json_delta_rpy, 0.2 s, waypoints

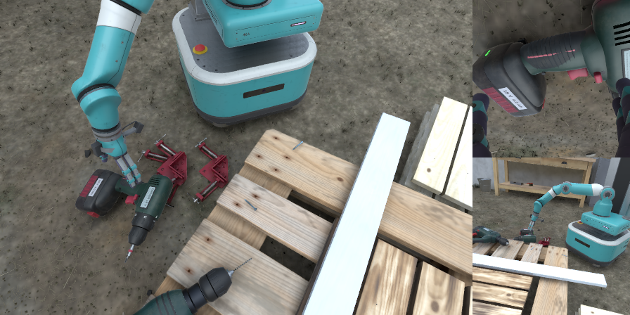R 375 -465 147, 14 -20 -97, 80 60 -1, 106, tips 0 -63 122, 10 62 123, -10 62 123. Camera 801 -267 716, -53 16 -83, 31 95 -2

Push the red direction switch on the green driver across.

{"arm": {"position": {"x": 0.0, "y": 0.0, "z": -7.1}}}
